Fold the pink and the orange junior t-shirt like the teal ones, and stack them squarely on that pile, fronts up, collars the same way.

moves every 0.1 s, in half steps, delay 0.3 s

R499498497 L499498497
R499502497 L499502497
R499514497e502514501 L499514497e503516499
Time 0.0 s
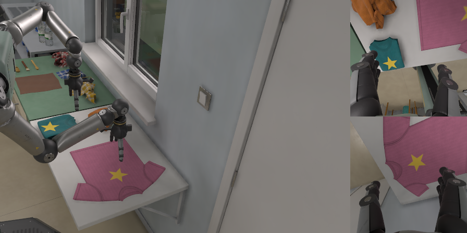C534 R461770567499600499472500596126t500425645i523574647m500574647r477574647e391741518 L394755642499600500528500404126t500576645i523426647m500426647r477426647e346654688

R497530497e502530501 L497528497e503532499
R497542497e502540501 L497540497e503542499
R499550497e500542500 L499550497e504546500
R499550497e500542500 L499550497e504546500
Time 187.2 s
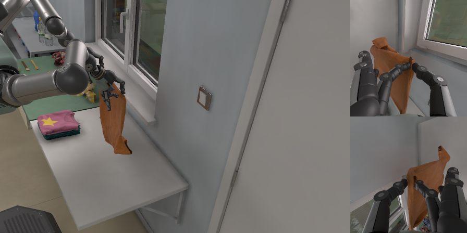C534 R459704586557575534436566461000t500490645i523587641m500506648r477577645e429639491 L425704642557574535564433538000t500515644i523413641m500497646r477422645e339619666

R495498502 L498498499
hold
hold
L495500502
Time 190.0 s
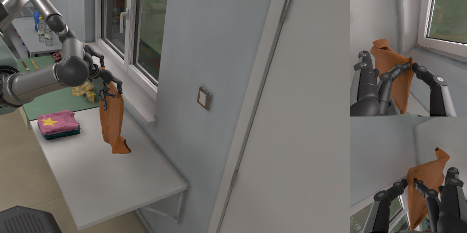C534 R456704586558575530433566466000t500490645i523587641m500506648r477577645e428634496 L425704645559575530567434534000t500515644i523413641m500497646r477422645e336621672

R436500513497532509500e450436590 L508498531497534508500
R436498513498532510500e443442585 L511498528498534510500
R435498514498534510500e449456581 L512496526498534510500
R436498517500534511500 L511496521499532508500
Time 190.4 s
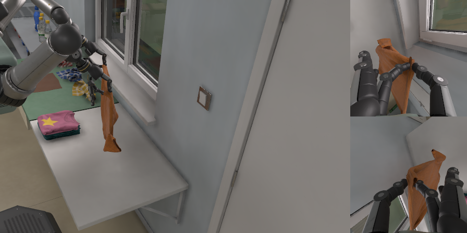C534 R442704589560579514423561482000t500490645i523587641m500506648r477577645e419616514 L427704653559580514578439518000t500515644i523413641m500497646r477422645e327625683

R436500517500532511500 L511498517501532509500
R438500518500532513500e468486558 L512498515500534511500
R437500520501532513500e455480552 L513496511500534511500
R439498520502532511500e459484547 L512496507503532510500
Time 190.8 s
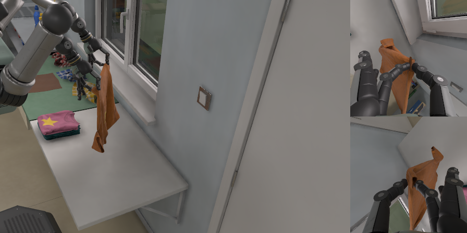C534 R428704592555583499417555502000t500491645i523587641m500506648r477577645e409606532 L430704658555584499584445498000t500515644i523413641m500497646r477422645e323630689

R439498520505532510500e477496545 L511498504503532510500
R440500523504532512500e489504541 L511500500503532510500
R442502523504532512500 L511500498505532510500
R444502524505532510500 L510502495507532511500
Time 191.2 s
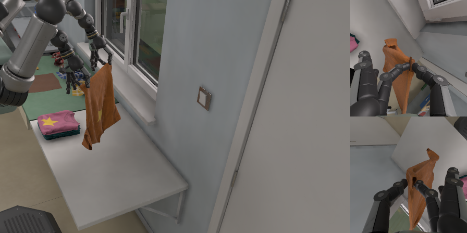C534 R415704597547587487416549523000t500490645i523587641m500506648r477577645e400602543 L432704660546588488585452477000t500515644i523413641m500497646r477422645e325631689

R446504525507532511500 L509500493507532511500
R445504527508532512500 L506500489507532511500
R447502527508532512500 L506502485507532509500
R447502527509532510500 L506502483507532509500
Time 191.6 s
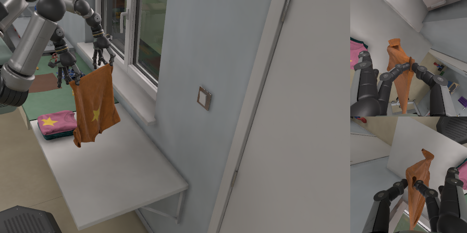C534 R403704603536591480420541545000t500491645i523587641m500506648r477578645e397603552 L435705659535592481580460455000t500515644i523413641m500497646r477422645e332630684

R452504527509530510500 L504502482509530510500
R457504525507526509500t500526485e507514522 L502502484510526508500
R465502519506522507500m500458469e505510517 L499502485507522505500
R473502516507516505500 L499502487505516504500
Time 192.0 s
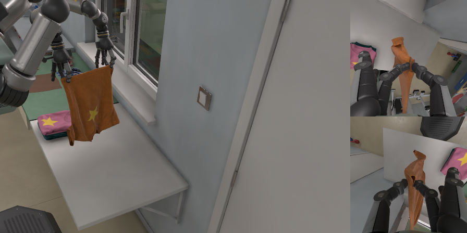C534 R392705609523595479431531565000t500491645i523587641m500506649r477578645e399606558 L436705657522595478569469435000t500515643i523413641m500497646r477422645e340628676

R481502510505512504500 L497500490505512504500
R490500505 L498500493
hold
hold
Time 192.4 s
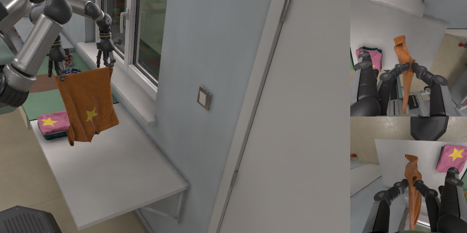C534 R385706613517597480440526575000t500492644i523587641m500507649r477578645e401609562 L436706654516597480560474424000t500515643i523413641m500497646r477422645e345626669

R496498499500500500500
hold
hold
hold
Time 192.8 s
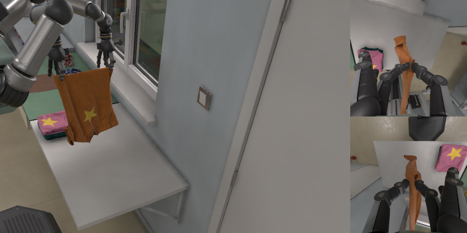C534 R384706614515597480441525577000t500494643i523587641m500507649r477578645e401609562 L436706654514597481559476422000t500515643i523413641m500497646r477422645e346626668

hold
hold
Rt500521488m500456467
hold
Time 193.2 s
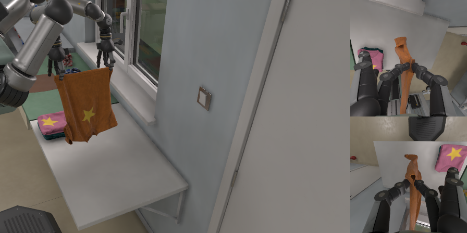C534 R384706614515597480442525577000t500495643i523587641m500508650r477578645e401609562 L436706654514597481559476423000t500515643i523413641m500497646r477422645e346626668

hold
hold
hold
hold
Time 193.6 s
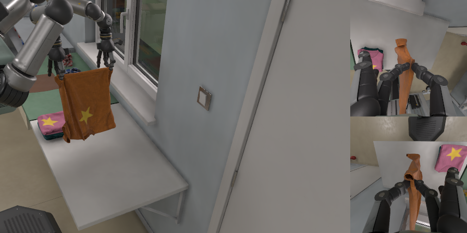C534 R384706614515597480442525577000t500496642i523587641m500508650r477578645e401609562 L436706654514597481559476423000t500515643i523413641m500497646r477422645e346626668

hold
hold
hold
hold
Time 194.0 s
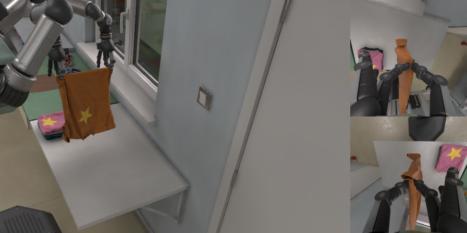C534 R384706614515597480441525577000t500496642i523587641m500508650r477578645e401609562 L436706654514597481559476423000t500515643i523413641m500497646r477422645e346626668

hold
hold
hold
hold
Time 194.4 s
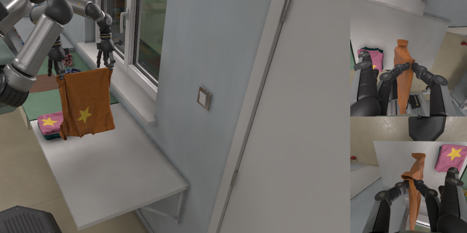C534 R384706614515597480441525577000t500496642i523587641m500508650r477578645e401609562 L436706654514597481559476423000t500515643i523413641m500497646r477422645e346626668

hold
hold
hold
hold
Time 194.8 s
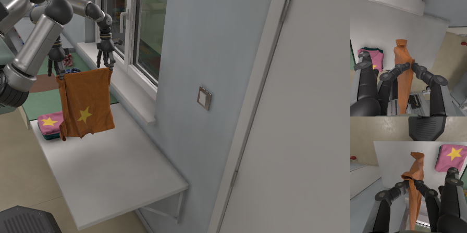C534 R384706614515597480441525577000t500496642i523587641m500508650r477578645e401609562 L436706654514597481559476423000t500515643i523413641m500497646r477422645e346626668

hold
hold
hold
hold
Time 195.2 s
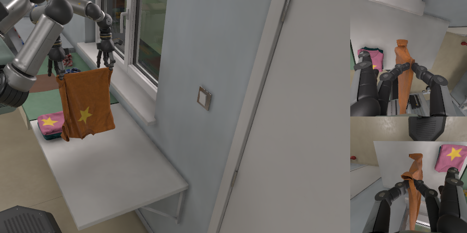C534 R384706614515597480441525577000t500496642i523587641m500508650r477578645e401609562 L436706654514597481559476423000t500515643i523413641m500497646r477422645e346626668

hold
hold
hold
hold
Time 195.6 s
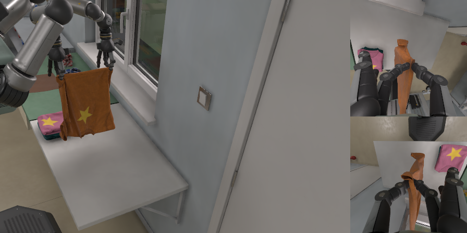C534 R384706614515597480441525577000t500496642i523587641m500508650r477578645e401609562 L436706654514597481559476423000t500515643i523413641m500497646r477422645e346626668

hold
hold
hold
hold
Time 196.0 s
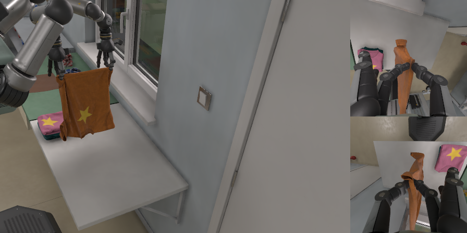C534 R384706614515597480441525577000t500496642i523587641m500508650r477578645e401609562 L436706654514597481559476423000t500515643i523413641m500497646r477422645e346626668

hold
hold
hold
hold
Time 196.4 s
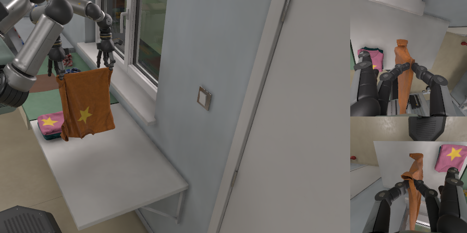C534 R384706614515597480441525577000t500496642i523587641m500508650r477578645e401609562 L436706654514597481559476423000t500515643i523413641m500497646r477422645e346626668

hold
hold
hold
hold
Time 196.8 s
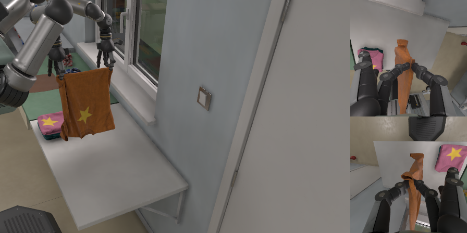C534 R384706614515597480441525577000t500496642i523587641m500508650r477578645e401609562 L436706654514597481559476423000t500515643i523413641m500497646r477422645e346626668

hold
hold
hold
R493502495502500501500 L495500496
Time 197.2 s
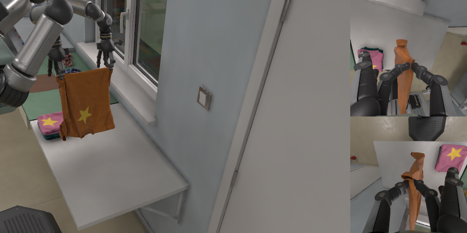C534 R384706614515597480441525577000t500496642i523587641m500508650r477578645e401609562 L436706654514597481559476423000t500515643i523413641m500497646r477422645e346626668

R489506494502502501500 L491504490500502500500
R484510492502504501500 L488508485
R477512492502504501500 L485512482502504501500
R474518488504504501500 L480518478502506501500
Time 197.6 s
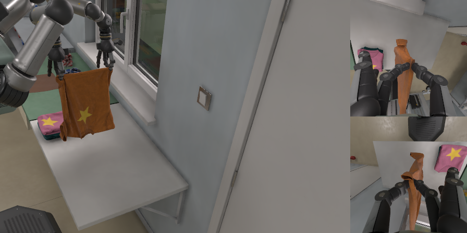C534 R384707614515597481442524578000t500496642i523587641m500508650r477578645e401609562 L435707653514597481559476423000t500515643i523413641m500497646r477422645e345626668

R473522488503506503500 L481522476502506501500
R477526487501506503500 L486526475504506501500
R483530487502506501500 L489528477504506501500
R490532486504506501500 L496530477501506503500
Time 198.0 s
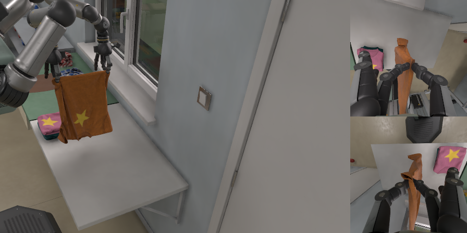C534 R379710612513598482444522580000t500496642i523587641m500508650r477578645e404611563 L432710649513597481556477420000t500515643i523413641m500497646r477422645e344626669

R495530485503504503500e522514499 L502532477501504503500
R502528482503504503500 L507530475504504501500
R506528479 L509528471504504501500
R506528477502502501500 L510526472
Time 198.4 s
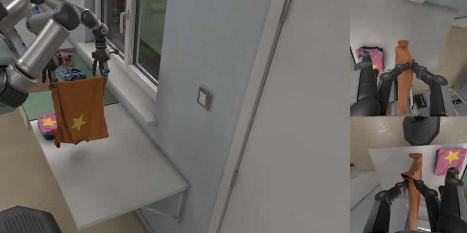C534 R376717610511598483448520583000t500496642i523587641m500508650r477578645e407615565 L431717645511598482553479418000t500515643i523413641m500497646r477422645e346627669

R507526475502502501500 L512526473502502501500
R511526476502502501500 L513526475
R513526477504500501500 L513526475502500501500
R517526478 L517526478502500501500
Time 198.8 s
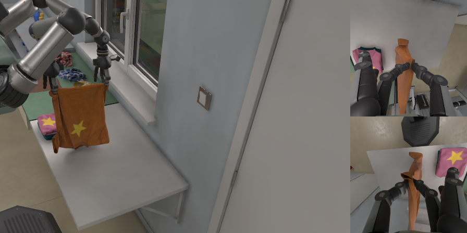C534 R378723606510598484449518584000t500496642i523587641m500508650r477578645e412618564 L433723639510598484551482416000t500515643i523413641m500497646r477422645e351630666

R520526480 L522524480
R523524483 L524524481
R525524484 L525522484
R525522484502500501500e519512484 L525522486
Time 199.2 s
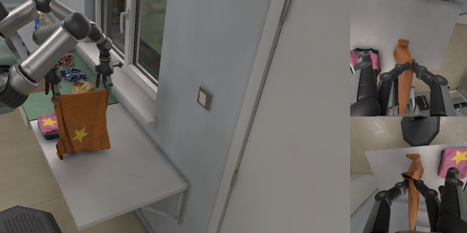C534 R381729602509599486449516584000t500496642i523587641m500508650r477578645e417621562 L436729635509599485551483416000t500514643i523413641m500497646r477422645e356634662

R523522483 L525520484503500499500
R522522480 L522522480
R521522478 L521522478502500501500
R519522477502500501500 L520522480
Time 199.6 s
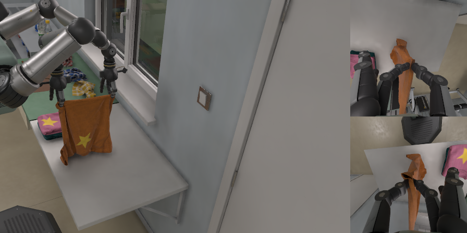C534 R387734598508599486449516585000t500496642i523587641m500508650r477578645e422624559 L442734631509599485551483416000t500514643i523413641m500497646r477422645e362639657

R519522477 L519522477
R517524477 L517522477
R515522476 L517522477502500501500
R513518477502500501500 L514518480
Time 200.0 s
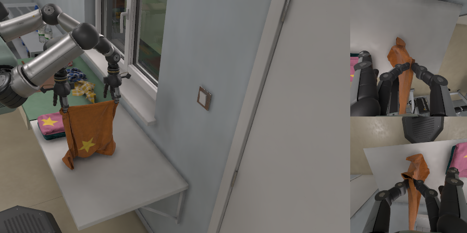C534 R393740593508599487449515585000t500496642i523587641m500508650r477578645e426628555 L448740627508599487551485415000t500514643i523413641m500497646r477422645e367644651

R511514483 L509516480e517532477
R507510488 L507510486
R503508491 L503506492
L498502499
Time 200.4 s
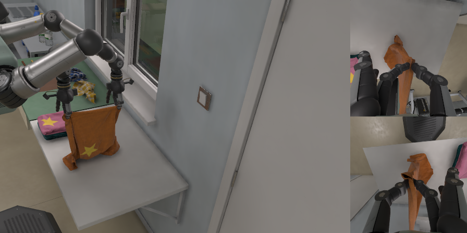C534 R397745588507599488449514585000t500496642i523587641m500508650r477578645e430631551 L452745622507599488551486415000t500514643i523413641m500497646r477422645e371649644

hold
hold
hold
hold
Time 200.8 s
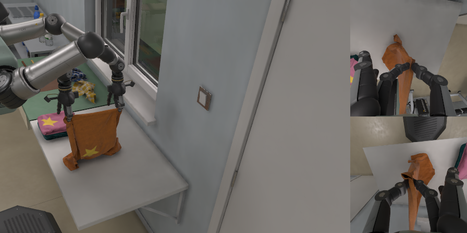C534 R398747587507599488449514585000t500496642i523587641m500508650r477578645e432633549 L453746620507599488551485415000t500514643i523413641m500497646r477422645e373652643

hold
hold
R498498499e498496499
hold
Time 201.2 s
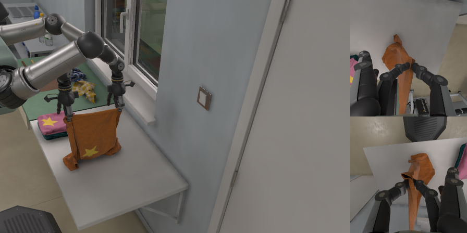C534 R398747587507599488449514585000t500496642i523587641m500508650r477578645e432633549 L453746620507599488551485415000t500514643i523413641m500497646r477422645e373652642

hold
hold
hold
hold
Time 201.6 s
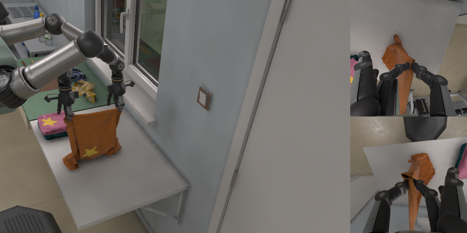C534 R398747587507599488449514585000t500496642i523587641m500508650r477578645e431632549 L453746620507599488551485415000t500514643i523413641m500497646r477422645e373652642

hold
hold
B500499500
B499490500
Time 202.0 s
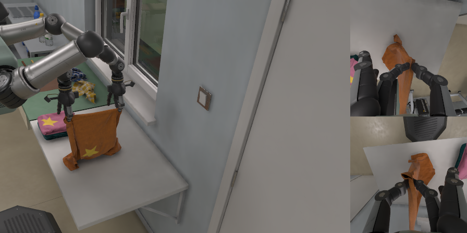C534 R398747587507599488449514585000t500496642i523587641m500508650r477578645e431632549 L453746620507599488551485415000t500514643i523413641m500497646r477422645e373652642

B498477500
B497467500
B497467499
R502500490 B498477499
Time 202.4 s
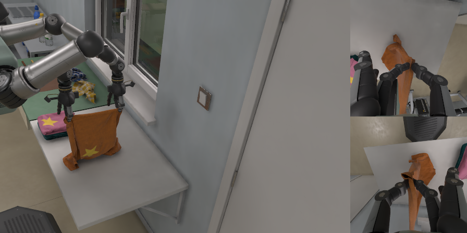C534 R399746586507599488449514585000t500496642i523587641m500508650r477578645e432632547 L454746619508599487551485415000t500514643i523413641m500497646r477422645e374652641

hold
hold
hold
L493496508
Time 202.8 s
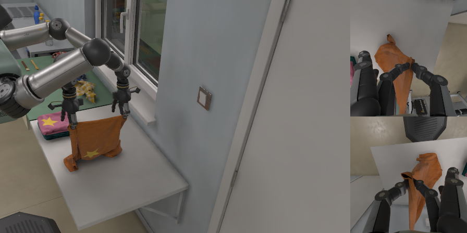C534 R407747572507599489449513585000t500496642i523587641m500508650r477578645e439632536 L462747605507599488551487415000t500514643i523413641m500497646r477422645e380652630

hold
hold
hold
hold
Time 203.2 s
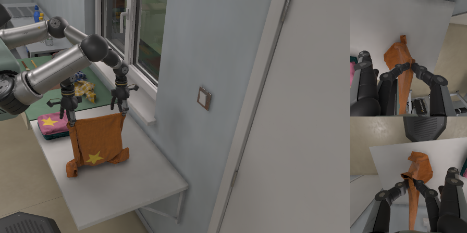C534 R404746577508599488449514585000t500496642i523587641m500508650r477578645e438632538 L459746610508599487551485415000t500514643i523413641m500497646r477422645e380652631

hold
R493498506
L496498500
hold
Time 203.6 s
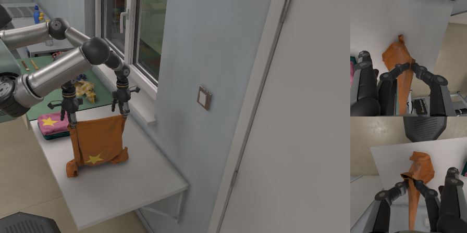C534 R406747574507599489449513585000t500496642i523587641m500508650r477578645e438632536 L461746607507599488551486415000t500514643i523413641m500497646r477422645e380652630

hold
hold
hold
hold
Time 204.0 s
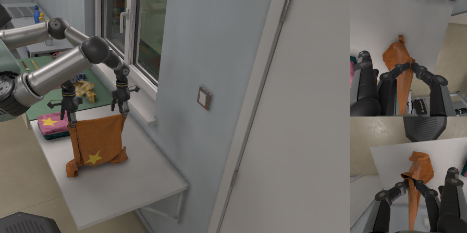C534 R405747575507599488449514585000t500496642i523587641m500508650r477578645e438632537 L461746608508599487551485415000t500514643i523413641m500497646r477422645e380652630

hold
hold
hold
hold
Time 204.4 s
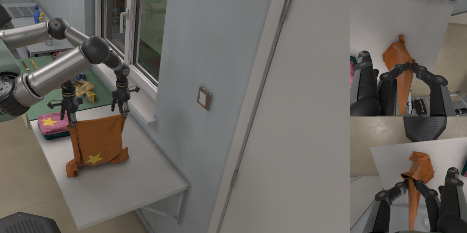C534 R405747575507599488449514585000t500496642i523587641m500508650r477578645e438632537 L461746607507599488551485415000t500514643i523413641m500497646r477422645e380652630

hold
hold
hold
hold
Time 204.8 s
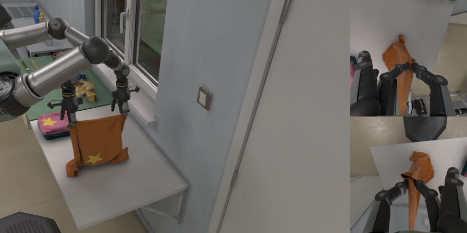C534 R405747575507599488449514585000t500496642i523587641m500508650r477578645e438632537 L461746607507599488551485415000t500514643i523413641m500497646r477422645e380652630

hold
hold
L495496502 B500499499
R495498502 L493496506 B500499498
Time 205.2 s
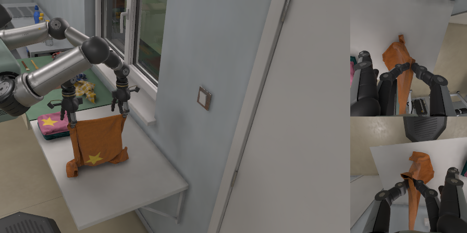C534 R405747575507599488449514585000t500496642i523587641m500508650r477578645e438632537 L461746607507599488551485415000t500514643i523413641m500497646r477422645e380652630

R493498506500498500500 L492498510500498500500 B501499496
R490498509 L488498515 B501498494
R489498513500496500500 L486498520501496498500 B501497492
R488500515500496500500 L483498522501496498500 B501497491
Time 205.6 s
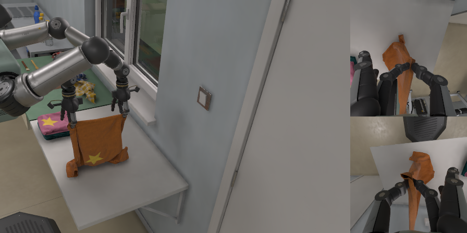C534 R405747574507599488449514585000t500496642i523587641m500508650r477578645e439632536 L461746607507599488551486415000t500514643i523413641m500497646r477422645e380652630

R486500516500496500500 L481498523500496500500 B502497489
R484498520500496500500 L479498528500494500500 B502496487
R485498522500494500500 L479498535500494500500 B502496486
R483498523500492500500 L475498538500494500500 B502495485
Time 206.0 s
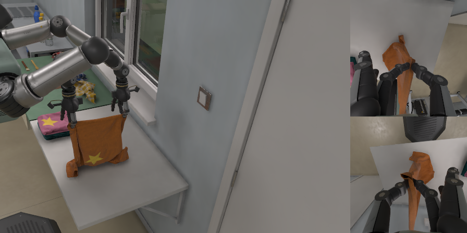C534 R405747574507599488449514585000t500496642i523587641m500508650r477578645e438632536 L461746607508599488551485415000t500514643i523413641m500497646r477422645e381650633

R480498525500494500500 L473498539500494500500 B502495483
R480498527501494498500 L472498541500494500500 B502494482
R479498528501492498500 L471498543500492500500 B503494481
R478498530500492500500e486498533 L470498547500492500500 B503494480
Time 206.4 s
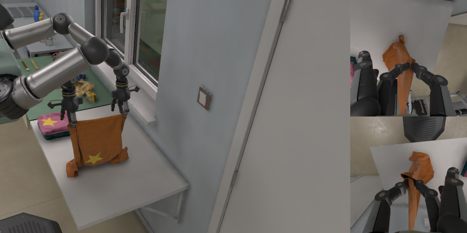C534 R405747575507599488449514585000t500496642i523587641m500508650r477578645e438632536 L461746608508599488551485415000t500514643i523413641m500497646r477422645e383648637

R478500530500492500500e486498533 L469498548500492500500 B503493478
R477500534500490500500e488500534 L467498550500492500500 B503493477
R477498534500490500500e485502535 L464496551500490500500 B503493477
R477498534500490500500e485502535 L465498553500490500500 B503493477
